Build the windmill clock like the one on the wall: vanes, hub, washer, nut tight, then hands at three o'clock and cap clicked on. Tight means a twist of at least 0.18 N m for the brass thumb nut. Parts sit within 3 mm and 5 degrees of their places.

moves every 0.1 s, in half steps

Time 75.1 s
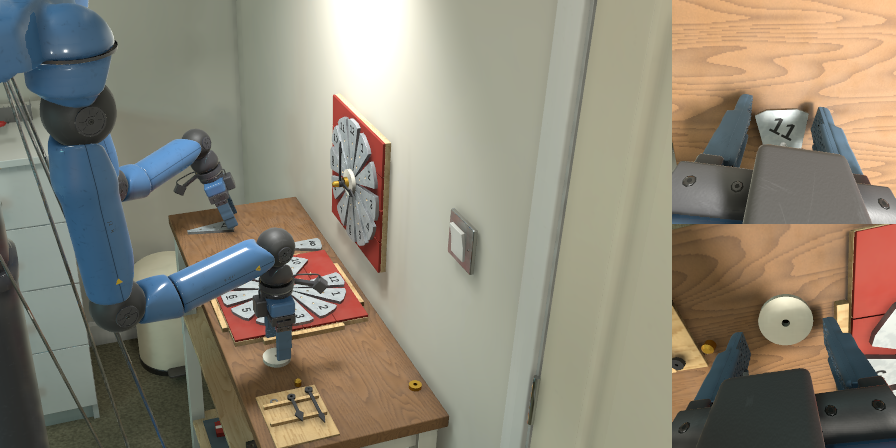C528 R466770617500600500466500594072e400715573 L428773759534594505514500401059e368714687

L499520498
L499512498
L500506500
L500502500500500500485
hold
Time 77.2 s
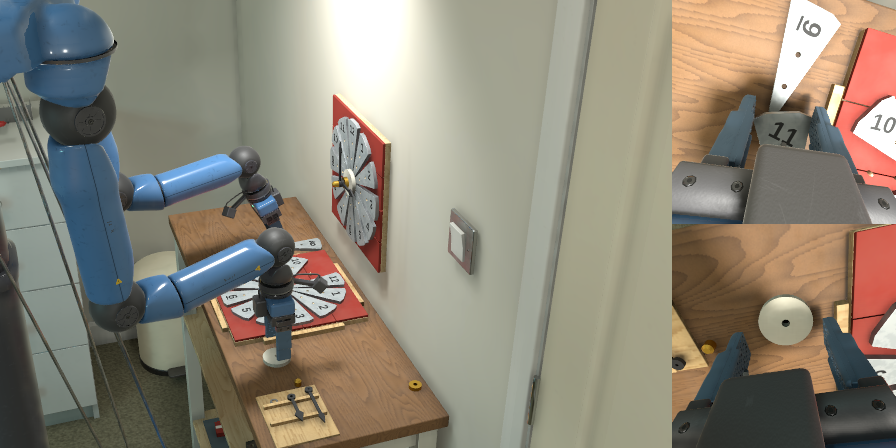C528 R466770617500600500466500594072e400715573 L462769727531594515542500409053e373714680

L589498416500478500500
L589498416498478501500
L586500418497478499500
L574500429499482498500
L557498444500486500500
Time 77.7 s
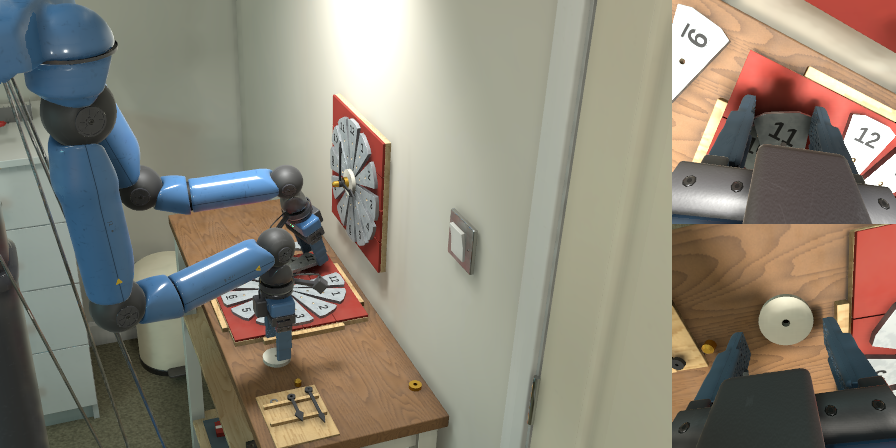C528 R466770617500600500466500594072e400715573 L485769705527594521559501419053e389710678

L535498465500492500500
L516498483499496498500
L504498495
L502498499
hold
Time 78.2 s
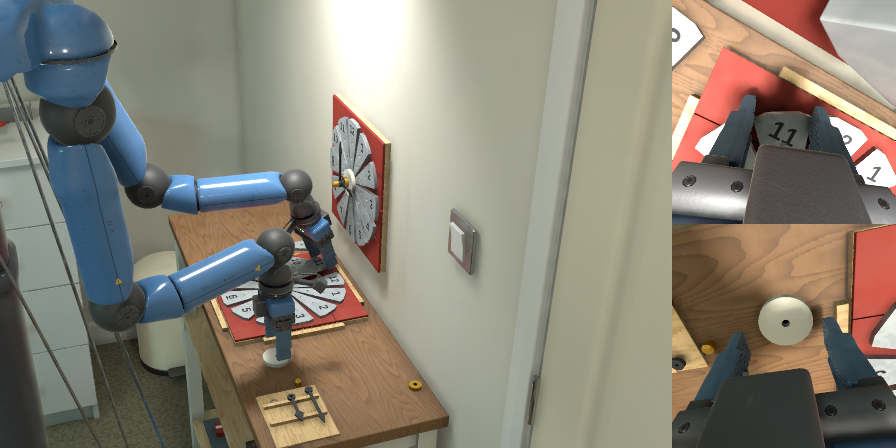C528 R466770617500600500466500594072e400715573 L489769702527594521562500421053e394708677

hold
L500502500
L501506502500498500500
L501512502
L498514501
L500512500
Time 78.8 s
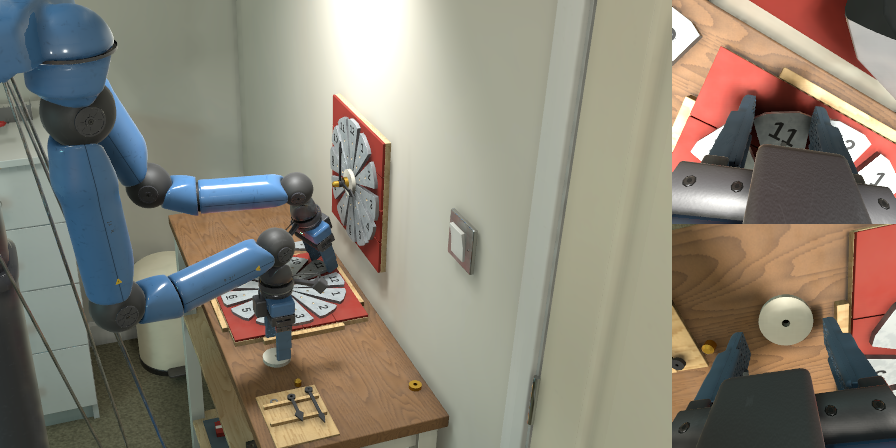C528 R466770617500600500466500594072e400715573 L489771702527594521562500422053e395708677

L500508500
hold
hold
hold
L500502500500500500510
L500502500500500500506
